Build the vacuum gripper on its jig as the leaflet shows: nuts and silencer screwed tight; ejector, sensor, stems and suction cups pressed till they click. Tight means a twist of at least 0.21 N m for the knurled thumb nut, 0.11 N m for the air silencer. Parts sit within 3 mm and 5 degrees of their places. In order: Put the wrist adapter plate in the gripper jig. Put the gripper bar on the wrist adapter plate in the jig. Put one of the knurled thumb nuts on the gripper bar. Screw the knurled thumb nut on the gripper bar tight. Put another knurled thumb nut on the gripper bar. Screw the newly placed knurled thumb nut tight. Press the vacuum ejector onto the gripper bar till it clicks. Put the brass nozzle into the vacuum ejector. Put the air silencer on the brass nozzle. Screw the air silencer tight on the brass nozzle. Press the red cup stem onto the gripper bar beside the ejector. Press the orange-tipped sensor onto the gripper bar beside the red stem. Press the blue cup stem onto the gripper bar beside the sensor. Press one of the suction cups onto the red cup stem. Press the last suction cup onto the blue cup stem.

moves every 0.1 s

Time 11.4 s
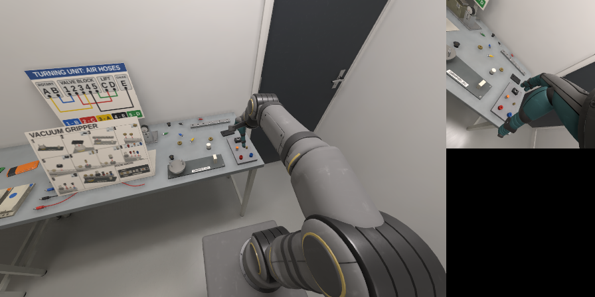C546 R514594357500600500479500598081t513490603i518589604m503590605e533545254

R500500501
R500497501
R500492501e500492500
R501486501e500486500
R501484501e500483500
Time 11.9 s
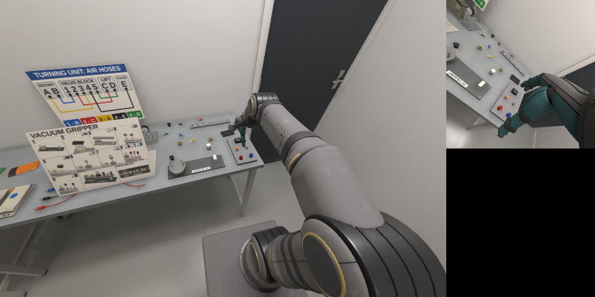C546 R514593357500600500479500598081t513490603i518589604m503590605e533545254

Re500488500
hold
hold
hold
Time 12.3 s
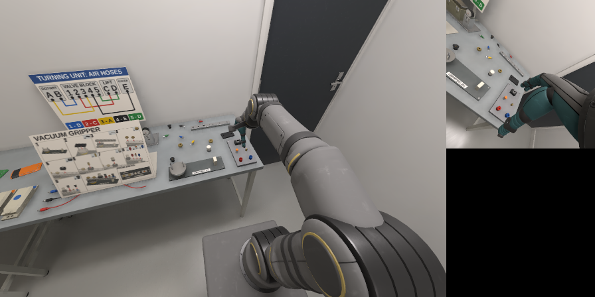C546 R514594357500600500479500598081t513490603i518589604m503590605e533545254

R501508509t500502501i500498501m500497500
R501517519500499500500t500508501i500492501m500492500
R502528530500498500500t500511501i500489501m500488500
R503534537500497500500t500506500i500495500m500494500
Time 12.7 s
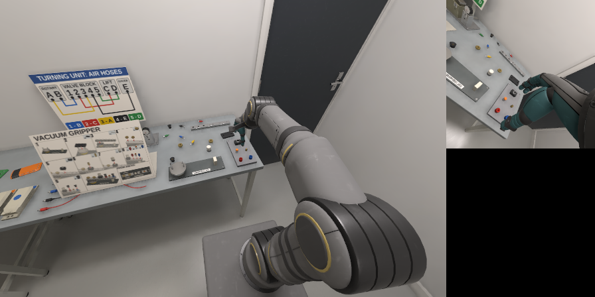C546 R514599363500600500478500598068t513499605i518579606m503580605e532545259

R503539542500497500500t500504500i500496500m500495500
R503543546500497500500t500503500i500498500m500498500
R503545548500497500500t500512501i500492501m500495500
R503546548501497500500t500502500i500499500m500499500
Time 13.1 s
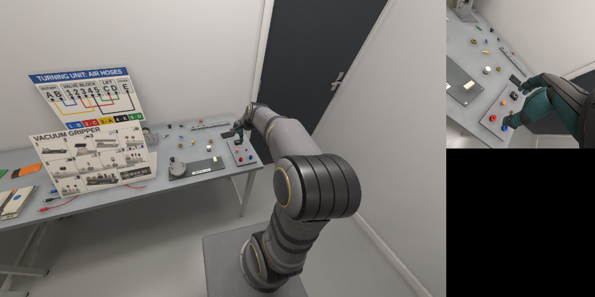C546 R515613377500600499474501597057t513506605i518574606m503576605e529545275

R504544547501497500500t500508500i500495500m500497500
R504542544501497500500t500496499i500502499m500501500
R503538540501497500500
R502533534t500495500m500501500
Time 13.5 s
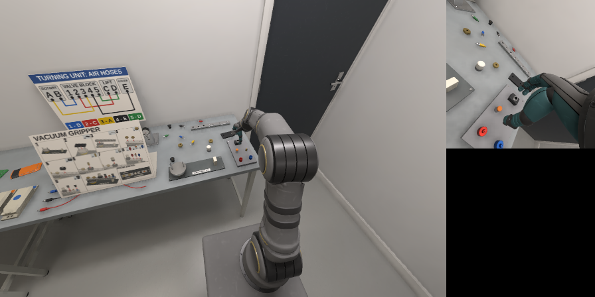C546 R516626391500600499471501596059t513504604i518575605m503576605e527550292

R501522524501498500500
hold
hold
R501500501
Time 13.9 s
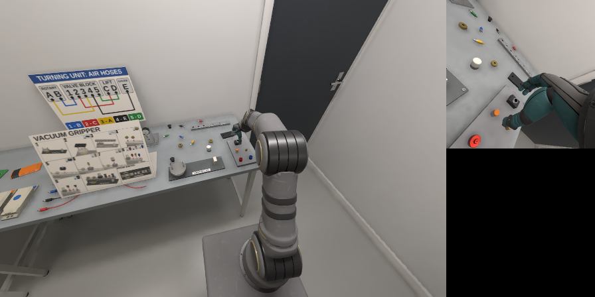C546 R516631395500600500470500595061t513502605i518576605m503576605e527554299

hold
hold
B504499501
B514497503
B528495506
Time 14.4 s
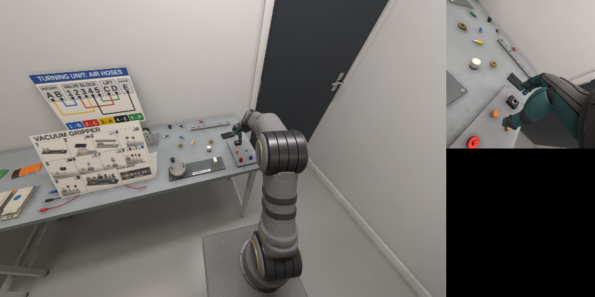C546 R516630396500600500470500595061t513502605i518576605m503576605e527554300

B542493509
B553491511
B559489512
B561489512
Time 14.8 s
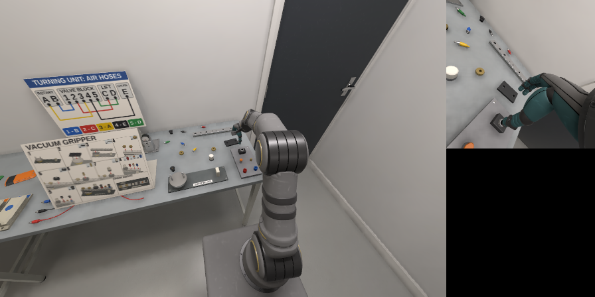C546 R516631396500600500470500595061t513502605i518576605m503576605e527554299

B557490511
B548491510
B536493508
B522496505
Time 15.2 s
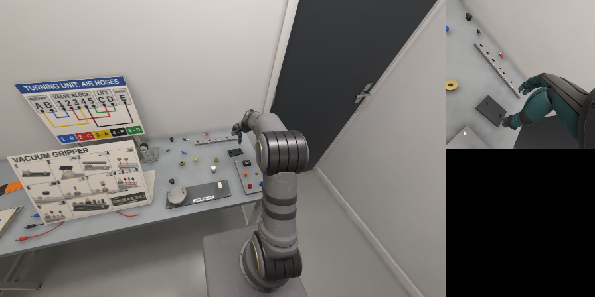C546 R516631395500600500470500595061t513502605i518576605m503576605e527554298

hold
hold
hold
hold
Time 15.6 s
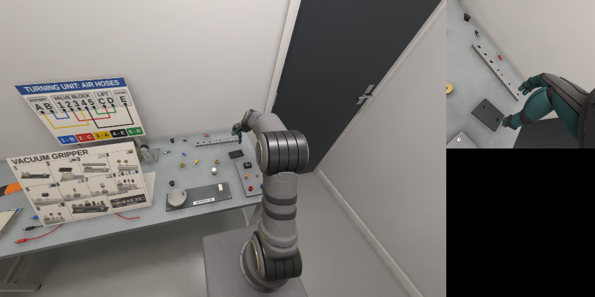C546 R516630396500600500470500595061t513502605i518576605m503576605e527554299

hold
hold
hold
R500510500
R500521500
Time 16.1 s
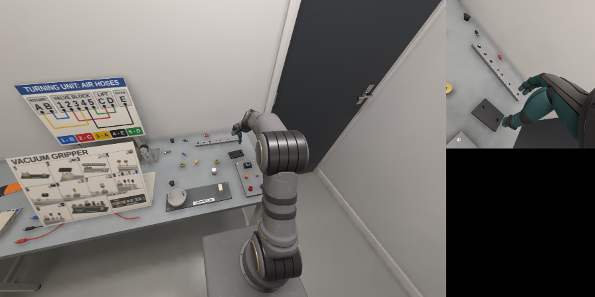C546 R516631396500600500470500595061t513502605i518576605m503576605e527554299

R501533500
R501539499
R501540499
R500537499
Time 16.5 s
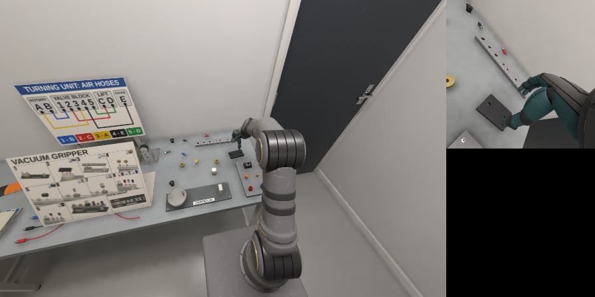C546 R516642395500600500470500595061t513502605i518576605m503576605e528557303

R500532499
R500526499
R501517499
R501509500
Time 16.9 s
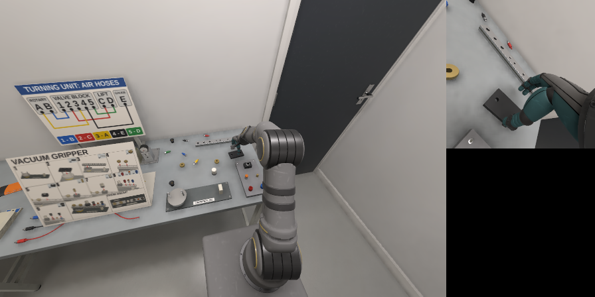C546 R516652395500600500470500595061t513502605i518576605m503576605e530559307

hold
hold
hold
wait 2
R500508500
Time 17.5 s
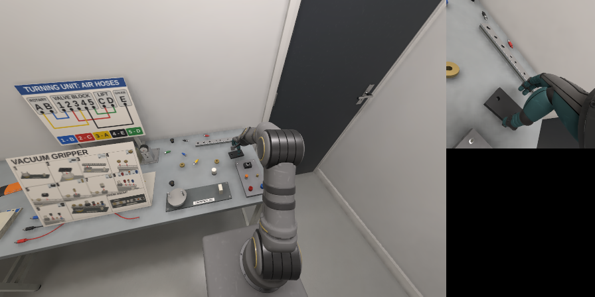C546 R516653395500600500470500595061t513502605i518576605m503576605e530560308

R500517500
R501523500
R501522500t500502500i500496500m500497500
R501516500t500504500i500494500m500495500
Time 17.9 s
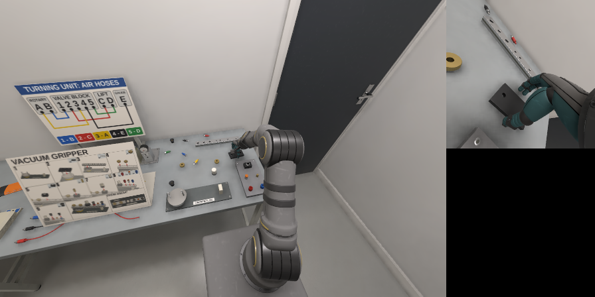C546 R516659395500600500470500595058t513503605i518574605m503575605e532562310

R500509500i500494500m500495500
R500504500t500504500i500494500m500495500
Rt500504500i500495500m500495500
Rt500504500i500495500m500495500
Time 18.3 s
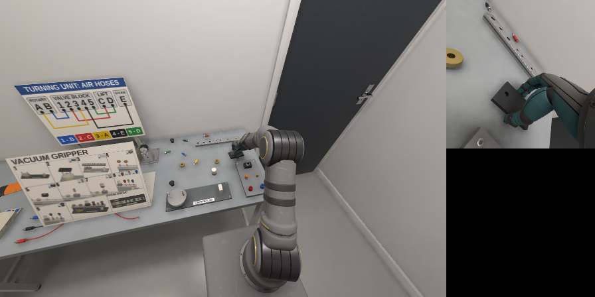C546 R516661395500600500470500595047t513508605i518567605m504568605e533563311

Rt500504500i500495500m500495500
Rt500499500i500501500m500495500
Rt500502500i500499500m500499500
Rt500508499i500496499m500499499
Rt501515499i500492499m500498499
Rt501515499i500492499m500496499
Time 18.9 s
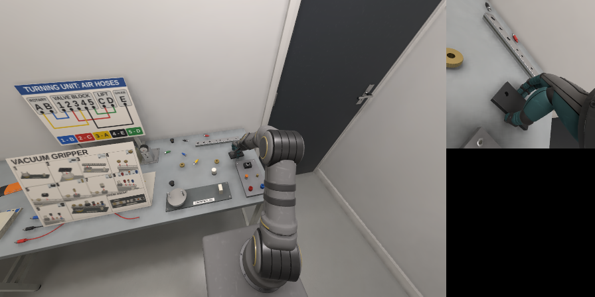C546 R516661395500600500470500595044t513509604i518565605m504566605e533563311

Rt501515498i500490499m500494499
R500493500
R500481500
R500465500
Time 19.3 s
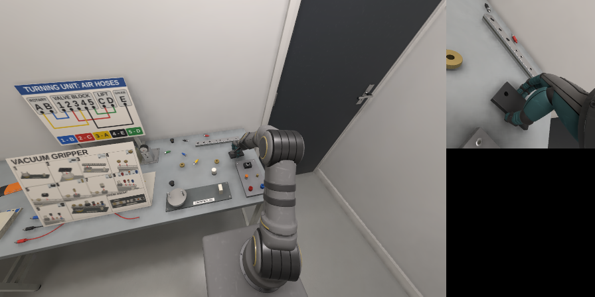C546 R516659395500600500470500595043t513510604i518565605m504566605e532563310

R500452500
R497443498
R492439494
R479447486500501500500
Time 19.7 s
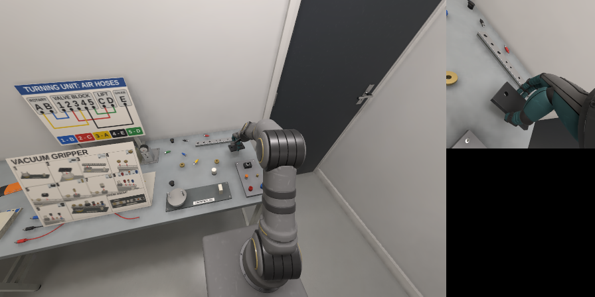C546 R515643395500600500470500595043t513509604i518565605m504566605e528556303

R464465476500502500500
R450483468
R444494465500502500500
R441498463
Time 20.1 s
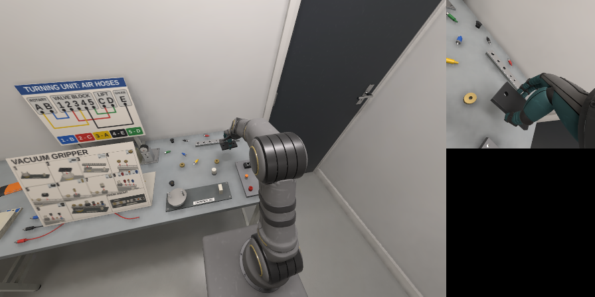C546 R502634386500600500472500596043t513510604i518565605m504566605e522551293

R441499463500502500500
R440499462
R440499462500502501500
R442500459499502501500
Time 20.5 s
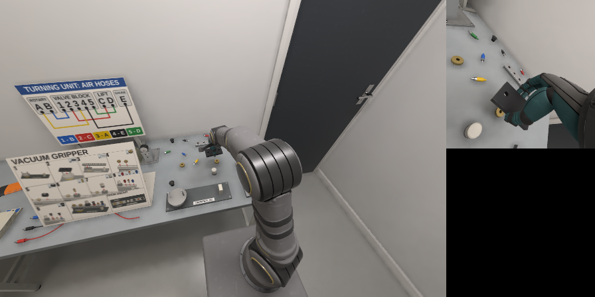C546 R483634374500600501473499596043t513510604i518565605m504566605e515549284

R446499455499502500500
R451499449499502500500
R457499444500502500500
R461500441500502500500
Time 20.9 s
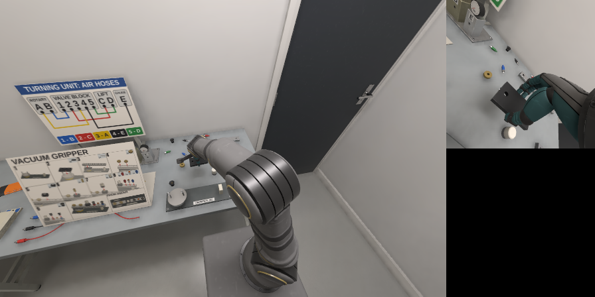C546 R466634358500600500476500597043t513510604i518565605m504566605e512548276

R463499440500502501500
R464499441500502501500e503497480
R465499443500502501500e501499483
R468501448500502500500
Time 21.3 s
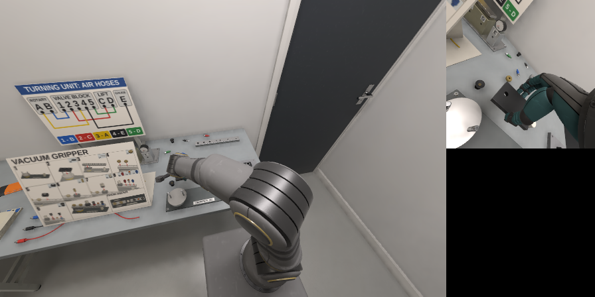C546 R454634339500600500478500597043t513510604i518565605m504566605e513547269

R472503454499502500500
R479508465
R487514477
R494515488
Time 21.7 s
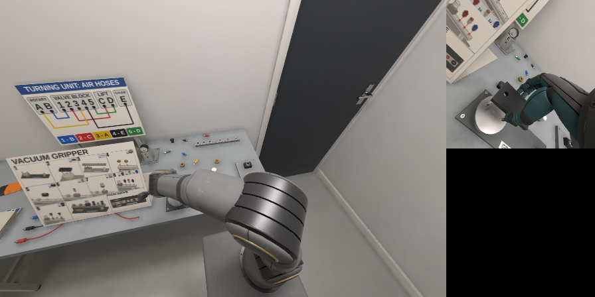C546 R446636326500600500480500598043t513510604i518565605m504566605e511547266

R498511496
hold
hold
hold
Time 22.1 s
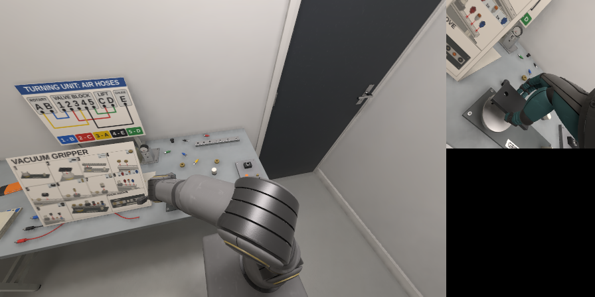C546 R445639325500600500479500598043t513510604i518565605m504566605e509548265

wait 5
R502499501
hold
hold
hold
hold
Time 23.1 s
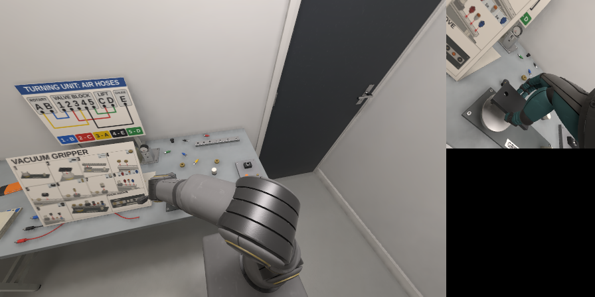C546 R446638325500600500479500598043t513510604i518565605m504566605e509548265

R501501501501501501500
R502503500501501502500
R502504500
R502504500
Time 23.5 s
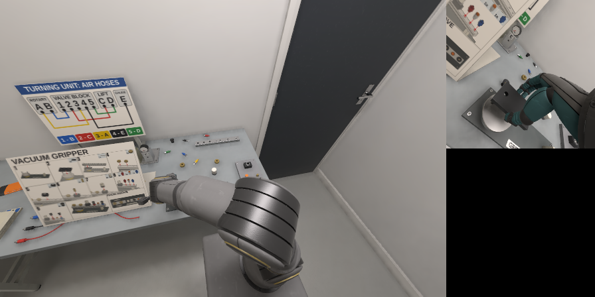C546 R446639325498600501480499598043t513510604i518565605m504566605e509548265

R501503501
R501503501
R501503501
R501503500
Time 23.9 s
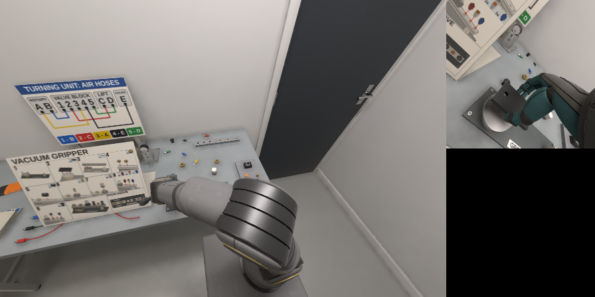C546 R446641325498600501480499598043t513510604i518565605m504566605e508548265

R501503501
R501503501
R501502501
hold
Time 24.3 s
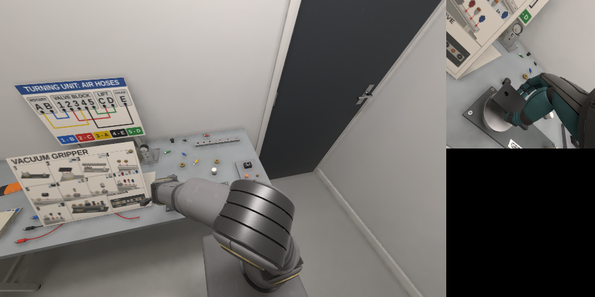C546 R446642325498600501480499598043t513510604i518565605m504566605e507548265

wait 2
R501502501
R501505501
R501507501
R501508500
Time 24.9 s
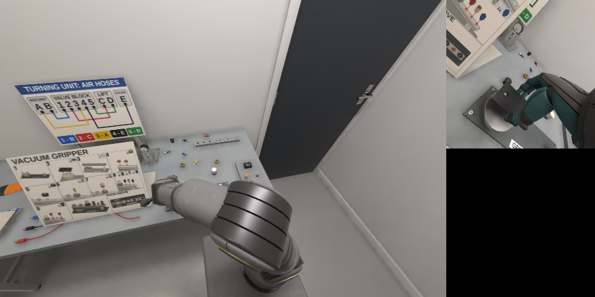C546 R446643325498600501480499598043t513509604i518565605m504566605e506549264

R501508500
R501508500
R501508501
R501508501
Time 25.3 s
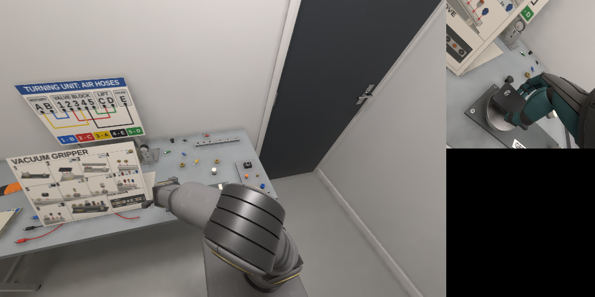C546 R446646325498600501480499598043t513509604i518565605m504566605e504550264

R501508501
R501508501
R501508501
R501508501
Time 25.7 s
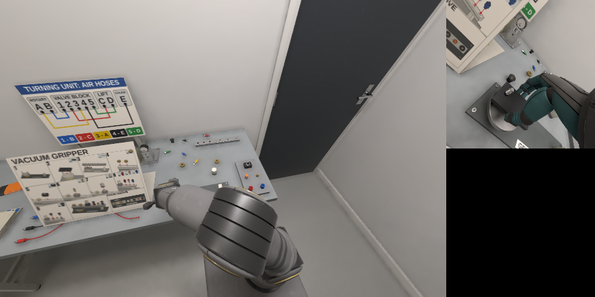C546 R446648325498600501480499598043t513509604i518565605m504566605e502551263

R501508501
R501507501
R501505501
hold
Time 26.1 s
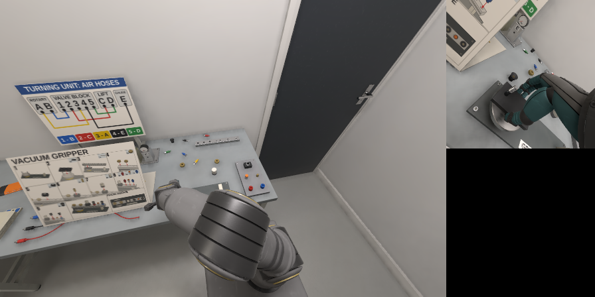C546 R446651325498600501480499598043t513509604i518565605m504566605e500552263

hold
R501500500
hold
hold
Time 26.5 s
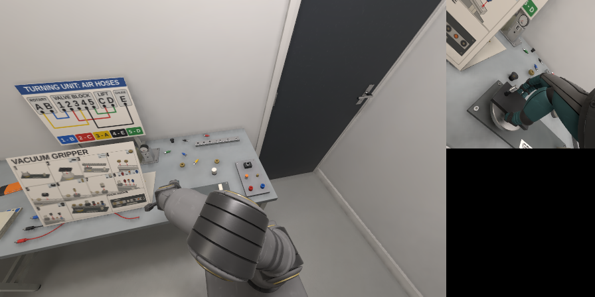C546 R446651325498600501480499598043t513509604i518565605m504566605e499552262

hold
R501499501t500507500i499495500m500497500
Rt500499500i500499500m500499500
Ri500501500m500501500
R501499501t500499500i500502500m500502500
Rt500499500i500502500m500503500
Rt500498500i500503500m500503500
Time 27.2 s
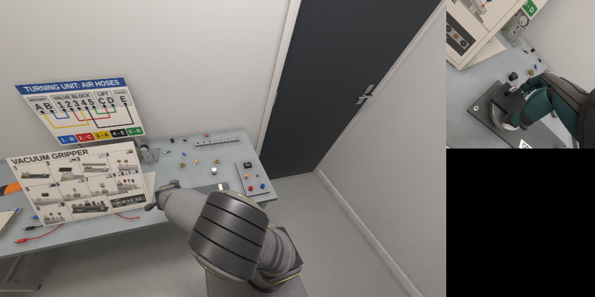C546 R446651325498600501480499598048t513507604i518567606m503568606e500552263

Rt500494500i500508500m500507500
Rt500496500
Rt500498500
hold
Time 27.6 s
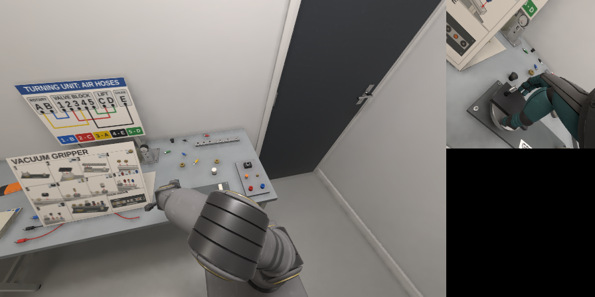C546 R446651325498600501480499598059t513503605i518575606m503574606e500552263

R501492501
R501480501t500501500
R501466505t500505500i500496500m500495500
R503456513t500505500
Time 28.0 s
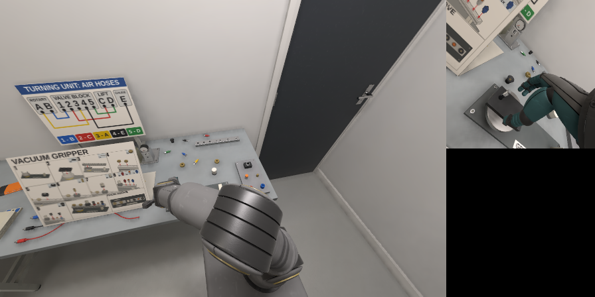C546 R446645325498600501480499598054t513505605i518573606m503572606e504550264

R506459529t500505500i500496500m500495500
R509472547t500501500i499500500m500499500
R512486562t500505500i500497500m500498500
R513495570t499502500i500498500m500499500
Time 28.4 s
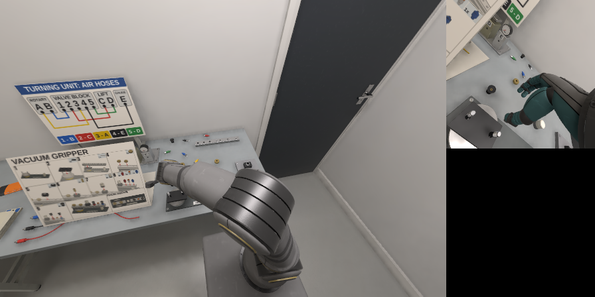C546 R448636340498600500480500598047t513510605i518570606m503569606e508548269

R514498572t500504500m500498500
R514499573t499500500i500499500m500500499
R516500573501501500500t500499500
R518500572t500499500m500501500
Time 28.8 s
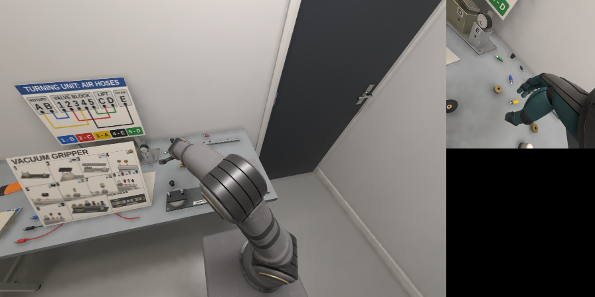C546 R453635363499600500481499598045t513510605i518569606m504568605e502552279

R524500569
R531500566500500500500
R538500563
R542500561500500500500
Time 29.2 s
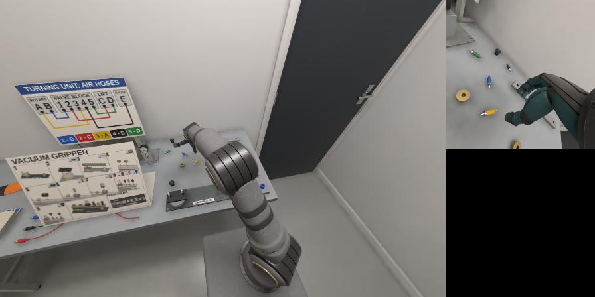C546 R462635384499600500481500598046t513510605i518569606m504569605e502557293

R543500560
R544500560
R544500559
R544499559500501500500
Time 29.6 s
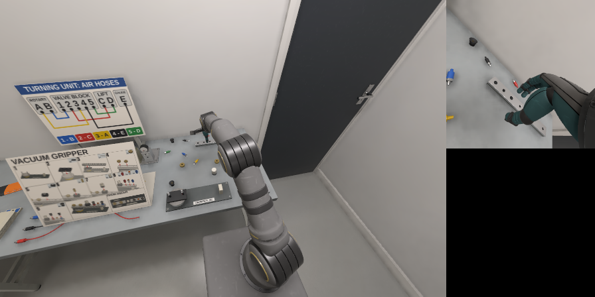C546 R476636404500600500481500598046t513510605i518569606m504569605e507564306

R542505556
R538514551
R529526538
R518536523
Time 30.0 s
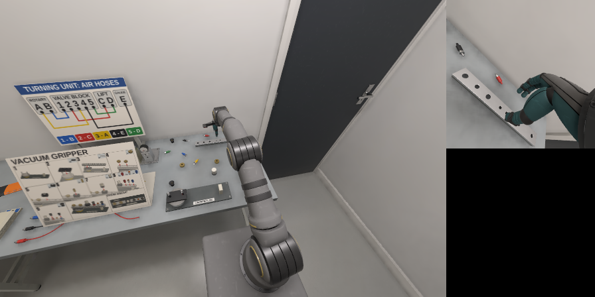C546 R488641419500600499482501598046t513510605i518569606m504569605e512576318

R508539510
R503536504
R501527501
hold
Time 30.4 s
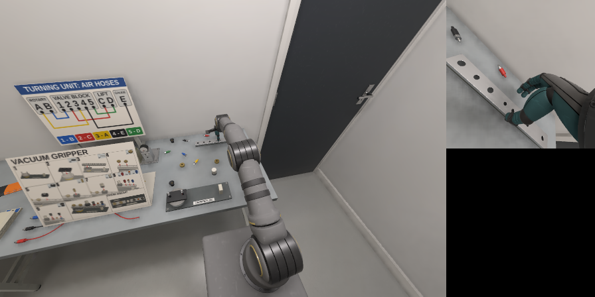C546 R489652421500600500482500598046t513510605i518569606m504569605e513582322

R500506500
hold
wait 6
R500499499
hold
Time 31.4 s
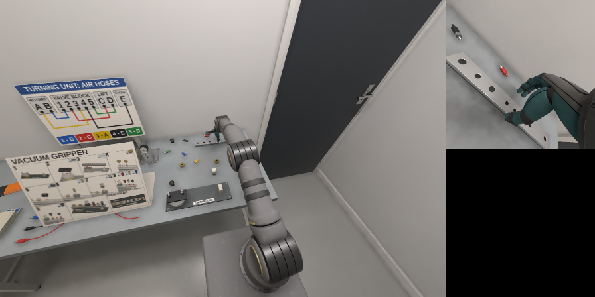C546 R489653421500600500482500598046t513510605i518569606m504569605e513583322

hold
hold
R500508499
R499516498
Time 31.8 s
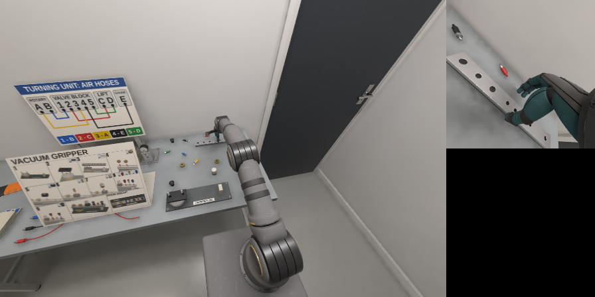C546 R488653420500600500482500598046t513510605i518569606m504569605e513582322

R498522498
R499522499500499499500t500503500i500497500m500497500
R500516500t500505500i500495500m500495500
R501509500i500495500m500495500
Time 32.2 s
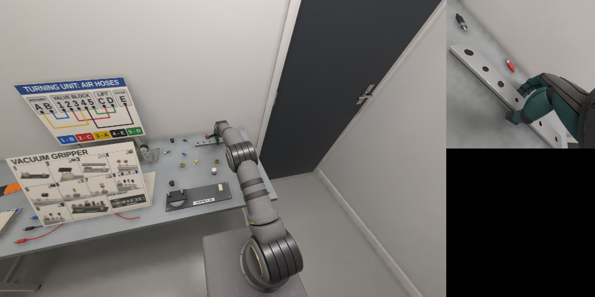C546 R488660420501600500481500598039t513513605i518565606m504565605e512585323

R501504500500500500500t500504500i500494500m500495500
Rt500504500i500494500m500495500
Rt500504500i500494500m500495500
Rt500504500i500499500m500495500
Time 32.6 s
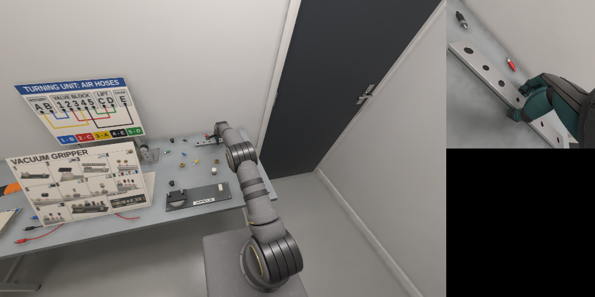C546 R488661420501600500481500598030t513517605i518560606m504560606e512586323

Rt500499500m500497500
Rt500506499i500494499m500498499
Rt501513497i500489497m500496498
Rt501518496i499487497m500495498
Ri499489497
Rt501518495i499488497m500494498
R500492500i500488497
R501480500
R500463500
